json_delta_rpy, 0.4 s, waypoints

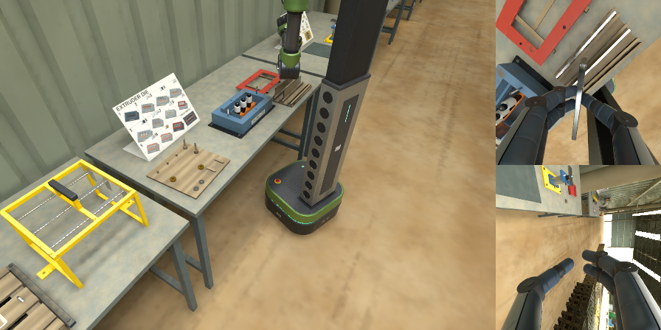R 263 -663 1245, 35 -87 -34, 13 -32 94, 12, tips 0 -15 146, 12 14 147, -12 14 146. L 294 -14 1092, 5 5 -100, -52 -85 -7, 2, tips 0 11 144, 12 -8 146, -12 -8 147. Base. Camera -912 1248 1846, 58 -45 -68, -61 -79 1

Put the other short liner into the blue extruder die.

{"right": {"position": {"x": 0.1, "y": 0.2, "z": 0.0}, "grip": 0.09, "thumb": {"thumb_x": 0.0, "thumb_y": 0.1, "thumb_z": 0.0}, "index": {"index_x": 0.0, "index_y": -0.2, "index_z": -0.7}, "middle": {"middle_x": 0.0, "middle_y": 0.1, "middle_z": 0.0}}, "left": {"position": {"x": 68.3, "y": 152.0, "z": 7.0}, "rotation": {"roll": 0.0, "pitch": -0.2, "yaw": 28.4}, "grip": 0.00, "thumb": {"thumb_x": 0.0, "thumb_y": -22.0, "thumb_z": -12.0}, "index": {"index_x": 0.0, "index_y": 19.1, "index_z": -9.4}, "middle": {"middle_x": 0.0, "middle_y": 20.0, "middle_z": -11.0}}, "base": {"forward": -0.2, "left": 0.1, "turn_left": 0.0}}
